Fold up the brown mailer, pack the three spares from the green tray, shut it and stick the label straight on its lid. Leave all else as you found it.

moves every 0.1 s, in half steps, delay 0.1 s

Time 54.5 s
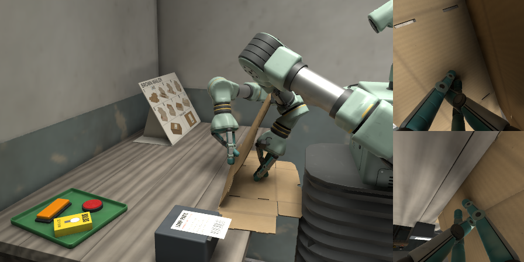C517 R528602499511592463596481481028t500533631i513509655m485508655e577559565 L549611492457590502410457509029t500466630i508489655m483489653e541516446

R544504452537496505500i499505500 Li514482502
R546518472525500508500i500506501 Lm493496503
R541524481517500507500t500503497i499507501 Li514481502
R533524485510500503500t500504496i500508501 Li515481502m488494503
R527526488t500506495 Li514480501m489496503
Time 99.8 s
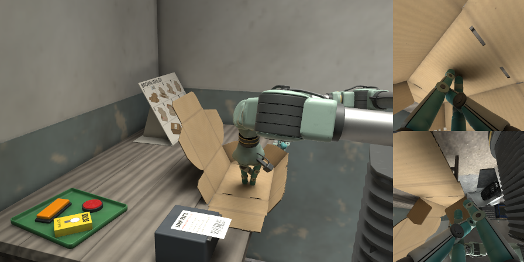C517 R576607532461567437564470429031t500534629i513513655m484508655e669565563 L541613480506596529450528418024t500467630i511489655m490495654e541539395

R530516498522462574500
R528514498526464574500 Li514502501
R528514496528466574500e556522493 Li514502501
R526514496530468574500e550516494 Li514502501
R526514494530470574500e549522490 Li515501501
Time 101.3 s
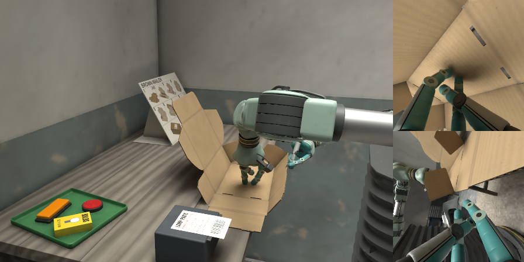C517 R587617531428520433522597505030t500534629i513512655m484508655e695587554 L541613481506596529450528418026t500467630i514487652m490495654e541539395

R492526505526498548500 Li511503504
R494512502514500525500
Li512503503
Li512503503
R500500498 Li511504503
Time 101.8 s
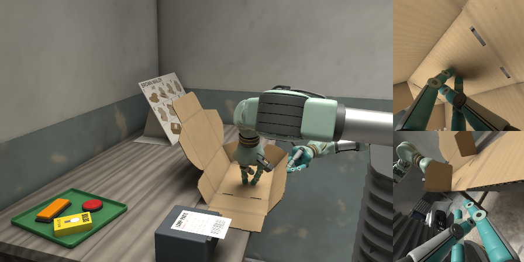C517 R586622532425508434491597522030t500534629i513512655m484508655e694597548 L541613480506596529450528418025t500467630i513487654m490495654e541539395

Li514502503
R482498503 Li512503502
R459494509
R451482510504500504500
R460468507511498509500
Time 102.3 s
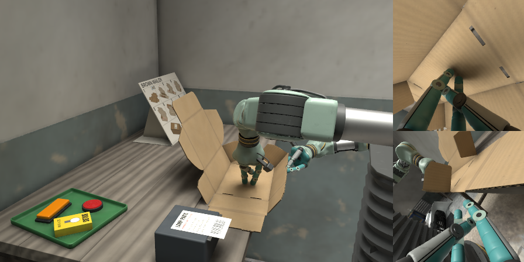C517 R584622532425508434491597522030t500534629i513512655m484508655e692598548 L541613480506596529450528418025t500467630i512488655m490495654e541539395

R480458504519496516500
R492456501528492524500
R498456498530484528500
R498454496530476528500
R492452495522466522500i501498500
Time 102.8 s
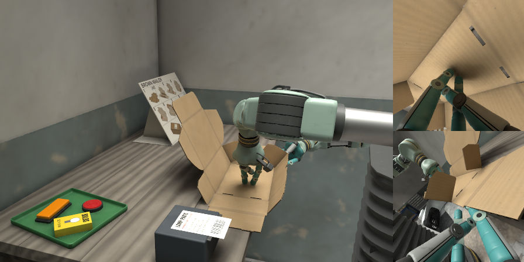C517 R579615533427509433479592534031t500534629i512514655m484508655e687597550 L541613480506596529450528418025t500467630i513488655m490495654e541539395

R483452491515460515500i502496500
R469454493502460504500
R455458494493464493500i503495501
R440464497482474481500i504494501
R430470500478482474500i505494501
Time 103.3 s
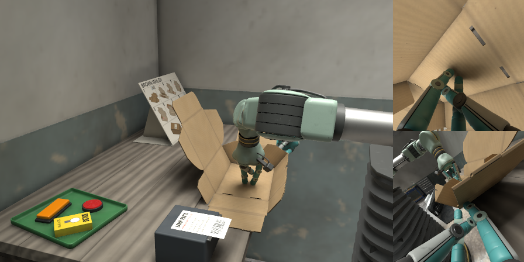C517 R576606532445509417462586534030t500534629i510515655m484508655e672592553 L541613480506596529450528418025t500467630i513488655m490495654e541539395

R424474502473492468500
R424478504471498464500i503496500
R440486503475500470500m501499500
R464492501i500502500
R484498499493502491500i499504500
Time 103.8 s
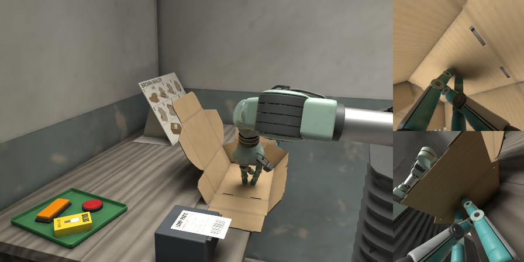C517 R562601533453504412479596516030t500534629i514508655m483509656e650588550 L541613480506596529450528418025t500467630i513488655m490495654e541539395

hold
R498500498500502498500
Rm502498500 Li512502502
R496492498498502496500
R482470501489506489500
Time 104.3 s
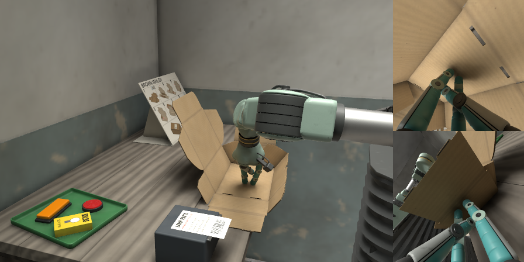C517 R560601533453503412483598513030t500534629i513512655m484509656e648587550 L541613480506596529450528418025t500467630i513488655m490495654e541539395

R470446502480510480500
R462428505474512474500m501498499
R466420505472510476500m499499500
R478418506471508486500m500498499
R490418505472504498500m498499500
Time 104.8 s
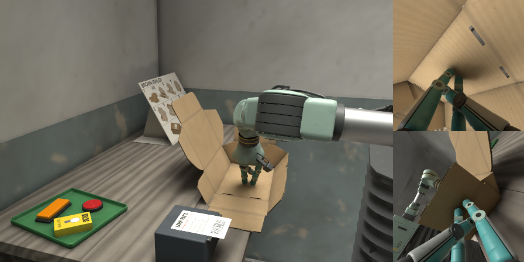C517 R555591534448499415495600501028t500534629i513512655m488507655e647585550 L541613480506596529450528418025t500467630i513488656m490495654e541539395

R498424502476502504500m497500500
R500434500482500503500
R500446496m494503500
R497460492494500500500
R495474482m495504501
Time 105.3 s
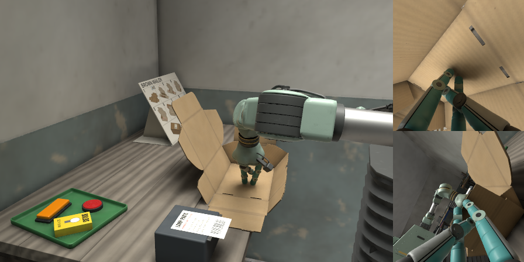C517 R554576535447486417496599486026t500534629i513512655m489504655e647584551 L541613480506596529450528418025t500467630i513488656m490495654e541539395

R494488470502500500500
R497492462512500497500t500499501
R500492456526500494500
R498494448545500486500 Li513502502
R489496439561500483500t500499501
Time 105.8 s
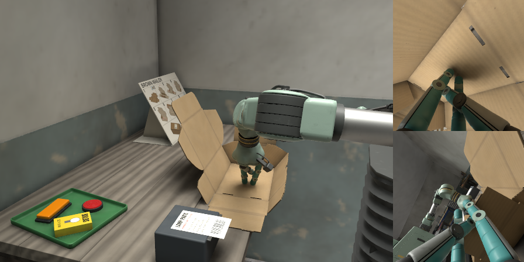C517 R553573530446490416497599490030t500534629i513512655m484508656e649584552 L541613480506596529450528418025t500467630i513488656m490495654e541539395

R482500433570500478500 Li513501502
R480504431576500478500t500499501 Li514501502
R480510431578502475500
R480518433580502475500 Li513501502
R481526437580500475500
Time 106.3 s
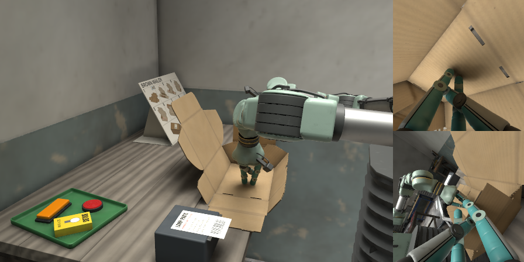C517 R550574517449537423511592537029t500534630i513512655m485507655e648570557 L541613480506596529450528418025t500467630i513488656m490495654e541539395

R481532441580500475500
R481540445580500475500i500502500 L504530498i514501502
R484546449580502475500i500503500m498503501
R486552455576500478500
R489556461573500480500i500504500m498504501 Li514502501
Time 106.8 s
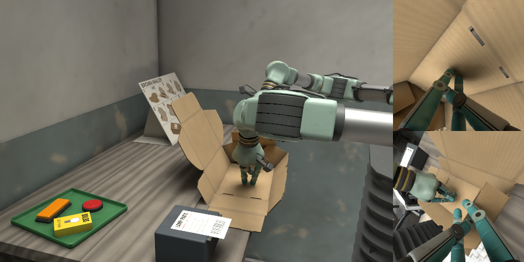C517 R547582506459580457524555580028t500534630i512510655m486506655e635551554 L541613480506596529450528418025t500467630i513487656m490495654e541539395

R489560467569500480500
R492564473563502481500m498503500
R494568478559502483500t500499501i499503500m497503500
R497568486549500486500i501504501m497502500
R500556496531500489500t500496504 Li515503501
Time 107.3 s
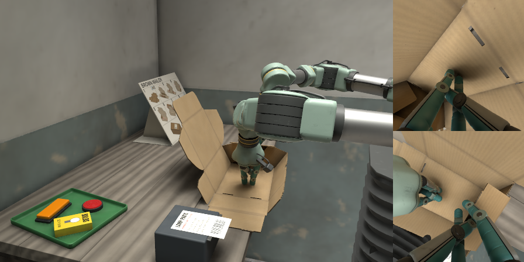C517 R545593499471596501529508595028t500537627i512511655m488507654e618538541 L541613480506595529451528418025t500467630i511487655m490495654e541539395

Ri500504501m493505502 Li516503501
Rt500494506i500505501m492506503 Li516504501
Rt500491509m493507502 Li517505500
Rt500489511i502504501
Rt500489512i501502500m496506501 Li518504500
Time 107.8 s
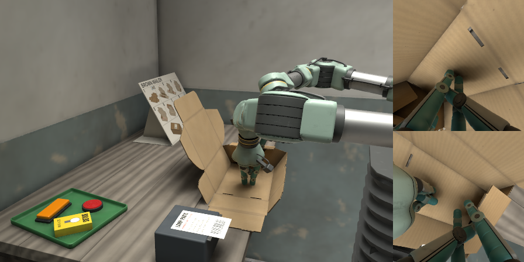C517 R544598498476596516529491595037t500543620i513514656m484507655e611536535 L541613480506595529451528418025t500467630i512486656m490495654e541539395

R507514509492500501500t500487514i499501500m496507502 Li516505499
R510500519480500504500t500485515i499500500m496507502 Li517505500
R513484531465500509500t500481518i503500500m496507502 Li516506501
R513468541451500512500t500480519i503499500m497507501 Lm494497501
R514458543445500517500t500478520i502499500m497508501 Li513507503m492496501
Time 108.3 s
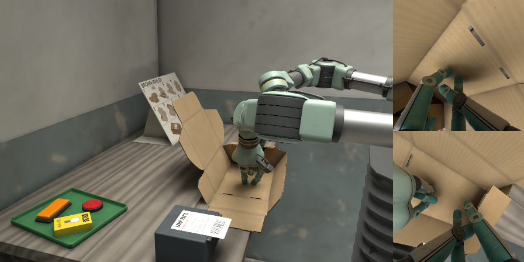C517 R545597500475596511529496596036t500541621i512514656m483507656e614536538 L541614480506595529451528418027t500467630i516485652m492495654e541539396

R512458543445498517500i502500500m502506500 Li513507504m491496501
R512462545447498516500t500482515m504504499 Li513507504m490495501
R512470551449498514500t500484512m498508500 Li513507504m491495501
R515480559453500514500t500489508i504505500 Li513506504m499499500
R517490565455500514500i504506500m493508501 Lm499499500
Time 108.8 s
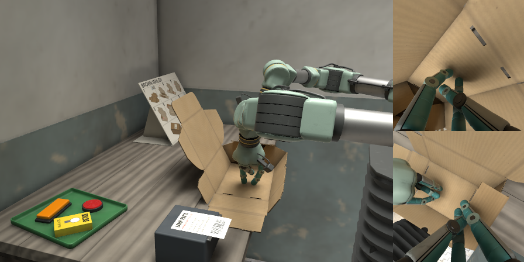C517 R547589508466591479528532591018t500524638i510507655m488507655e630544551 L541613481506596529450528418029t500467630i514487653m486493655e541539396

R520498567459500513500t500494504i504507500m493508501 Li513506503
R517510561465500511500t500496502i504508500m493508500 Li513506502
R514520551477500508500t500498501i505509500m492508500 Li510508502
R506534528500500502500t500501500i505508499 Li512506502
R501544508522500494500t500503498i507508499m494506500 Li512506502
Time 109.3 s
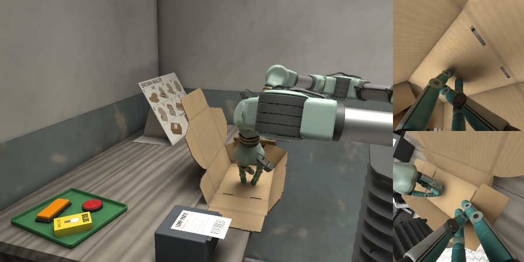C517 R550588519459580457524556579019t500522639i510511655m486509655e642553557 L541613481506596529450528418029t500467630i513488655m485492655e541539395

R495548490535500489500i508508501m488508502 Li515504502
R495546482541500487500i510508502m495504501
R494550478541500487500t500500501i503503501m497503501
R494556478541500487500t500500501i504502502m497502502 Li518503502
R494558478541500485500t500499501i502501501 Li516504502
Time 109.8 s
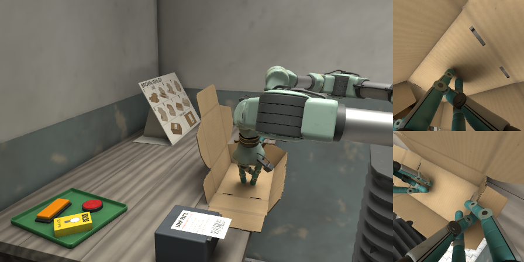C517 R550594519464590476527535590035t500533630i515516654m482512655e638549555 L541613480506595529450528418029t500467630i512488656m485492655e541539396

R494554480543500484500t500495505i500500501m499500501 Li516504502
R496554478543500484500t500493507i498499501m503496500 Li516504502
R496550480541500487500t500490511i497499501m505495499
R499538486529500492500t500489512i497498500 Li515504501
Rt500486514i497499500 Li516504501
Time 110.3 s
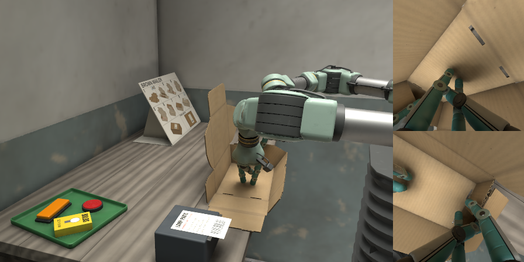C517 R549603517473596506529502596042t500544618i516515656m481511656e625543548 L541613480506595529451528418030t500467630i513488656m485492655e541539395

Rt500487512 Li515504501
R500500498i498499500m501499500 Li513505501
Li514504502
Rt500494505 Li515504502
hold
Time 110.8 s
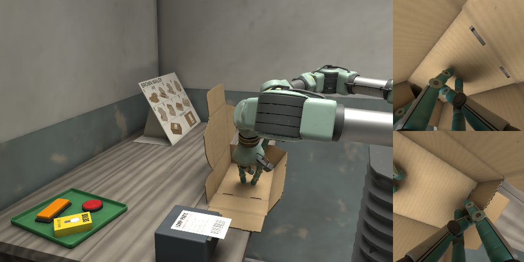C517 R549606516475596513529495596029t500531632i513513656m484508656e623543546 L541613481506595529450528418030t500467630i514488655m485492655e541539395

Rt500497503 Li514504502
hold
Rt500504498 Li514504502
Rt500505496
Rt500507494 Li513505502
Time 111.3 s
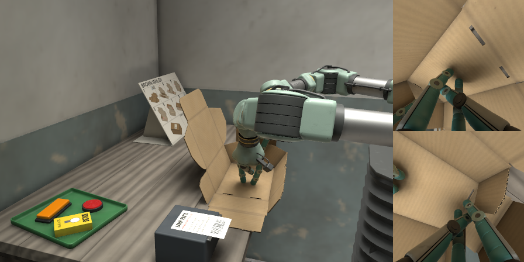C517 R549607516475596512529495596025t500527636i513512656m485508656e623543546 L541613481506595529450528418030t500467630i513487655m485492655e541539395

hold
Li512506502
R500496500 Li512505502
R498480496
R495456492 Li514504502
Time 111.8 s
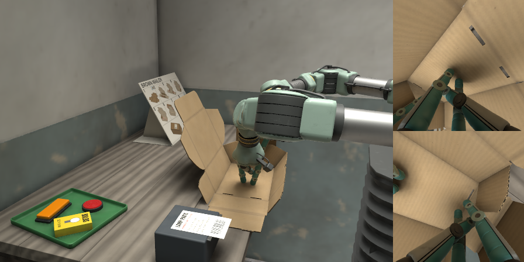C517 R549607516475596512529495596030t500534630i513512656m485508656e623543546 L541613481506595529450528418029t500467630i513488656m485492655e541539395

R496428494
R498410498
R504400506500502500500
R511400509496506500500 Li513505501
R523418516488514501500 Li514504501
